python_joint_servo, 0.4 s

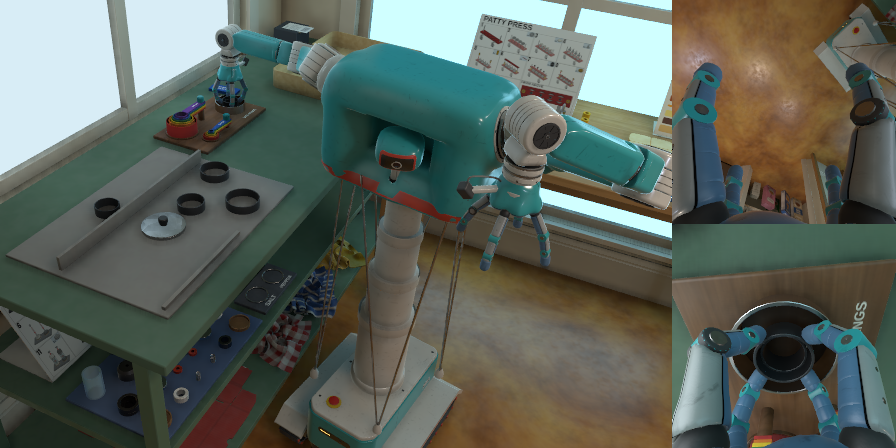R joints -56 44 71 62 67 -91 -133, -196 -777 46, 1 -1 -100, 64 77 0, 48, tips 0 -30 123, 30 0 123, 0 31 123, -32 0 123. L joints 88 80 -53 97 -72 113 -47, 422 370 367, 1 0 -100, 1 -100 0, 126, tips 0 73 123, 73 0 123, 0 -73 123, -73 0 123. Torso joints 475. Base. Camera 1299 575 987, -70 -42 -58, -56 83 7
right.servo_j([-0.974, 0.774, 1.231, 1.075, 1.175, -1.586, -2.316])
right.gripper.move(0.048)
right.move_thumb(0.000, -0.030, 0.123)
right.move_index(0.030, 0.000, 0.123)
right.move_middle(0.000, 0.031, 0.123)
right.move_ring(-0.032, 0.000, 0.123)
left.servo_j([1.539, 1.391, -0.929, 1.698, -1.253, 1.973, -0.814])
left.gripper.move(0.126)
left.move_thumb(0.000, 0.073, 0.123)
left.move_index(0.073, 0.000, 0.123)
left.move_middle(0.000, -0.073, 0.123)
left.move_ring(-0.073, 0.000, 0.123)
torso.move(0.475)
base.move(0.000, 0.000, 0.000)

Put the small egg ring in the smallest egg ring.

right.servo_j([-0.971, 0.772, 1.228, 1.076, 1.172, -1.582, -2.316])
right.move_thumb(0.000, -0.032, 0.123)
right.move_middle(0.000, 0.032, 0.123)
